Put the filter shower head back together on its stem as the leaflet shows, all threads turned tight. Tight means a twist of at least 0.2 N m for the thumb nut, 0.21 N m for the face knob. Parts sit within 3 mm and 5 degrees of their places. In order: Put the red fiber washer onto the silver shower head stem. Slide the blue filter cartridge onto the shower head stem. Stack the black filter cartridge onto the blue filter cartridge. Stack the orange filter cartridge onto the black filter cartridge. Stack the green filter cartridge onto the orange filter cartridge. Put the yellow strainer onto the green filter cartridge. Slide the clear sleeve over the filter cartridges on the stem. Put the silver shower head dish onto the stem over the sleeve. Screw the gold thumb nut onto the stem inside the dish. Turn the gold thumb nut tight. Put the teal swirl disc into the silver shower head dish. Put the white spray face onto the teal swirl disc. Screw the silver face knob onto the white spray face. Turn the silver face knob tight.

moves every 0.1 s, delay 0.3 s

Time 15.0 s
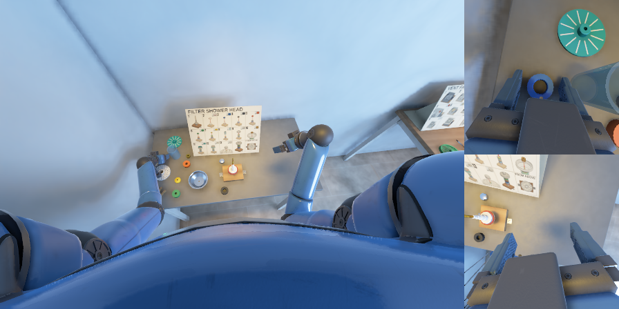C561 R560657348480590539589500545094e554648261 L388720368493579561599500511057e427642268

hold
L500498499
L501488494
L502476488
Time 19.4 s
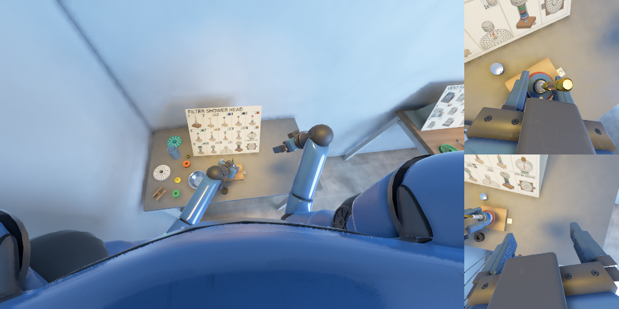C561 R560657348480590539589500545094e554648261 L502704342535579551583500444043e446649241

hold
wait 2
L495496492500500500511
L489492482
L483493471
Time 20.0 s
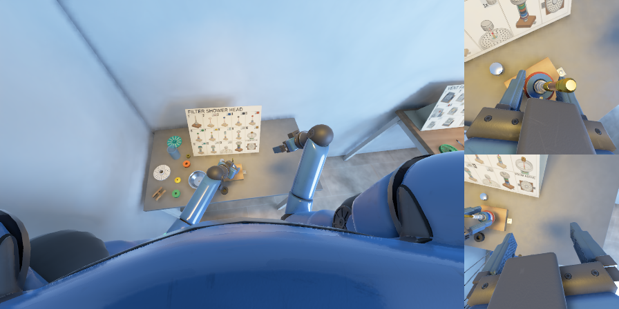C561 R560657348480590539589500545094e554648261 L501704342535579551583500444054e446649241

L480498462
L482508458
L486517460
L490518468
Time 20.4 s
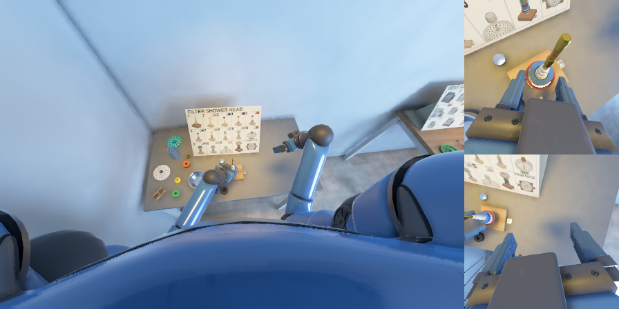C561 R560657348480590539589500545094e554648260 L495702330535579551583500444065e440648228

L494514478
L497508489
hold
hold
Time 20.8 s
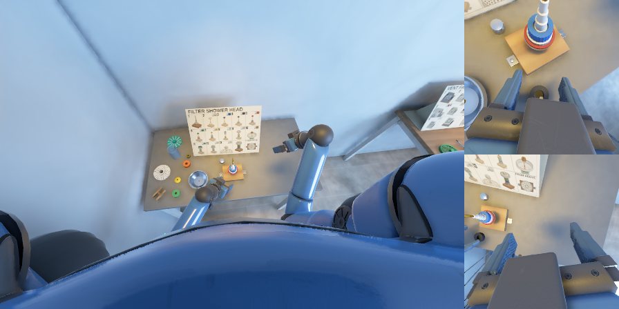C561 R560657348480590539589500545094e554648261 L490708317535579551583500444065e433646217

hold
L500512499
L499524499500499500500
L499525499
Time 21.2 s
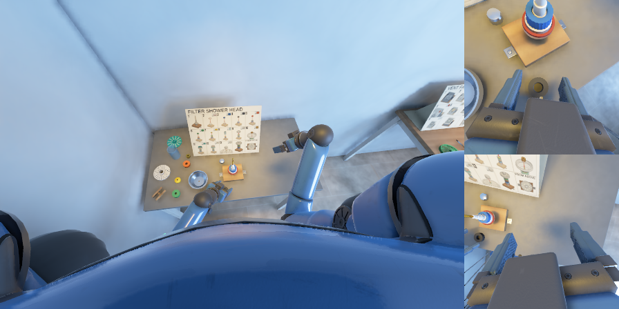C561 R560657348480590539589500545094e554648261 L490709315535579551583500444065e433646216

L500521500500500500470
L500512500
L500504499
L500500499
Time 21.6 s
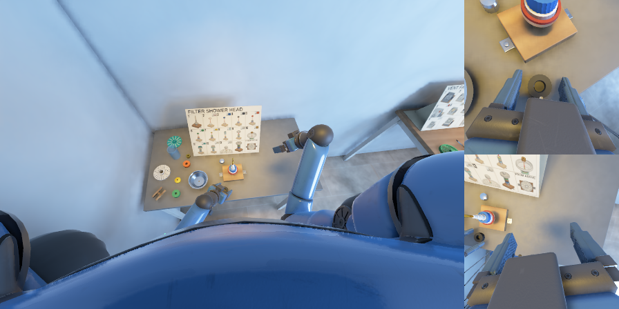C561 R560657348480590539589500545094e554648261 L490719315534579551583500445065e434646218

hold
hold
L500497500
L500486501
